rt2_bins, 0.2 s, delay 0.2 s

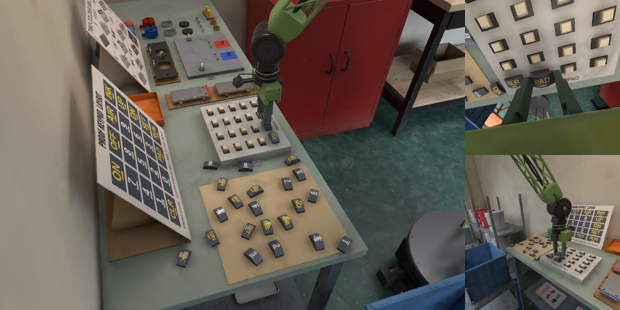R 869 -177 917, -1 0 -100, 21 -98 -1, 40. Base. Camera 1039 675 1613, -6 -71 -70, -100 9 0

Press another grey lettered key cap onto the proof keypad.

0 129 119 126 127 128 126 182 128 128 128
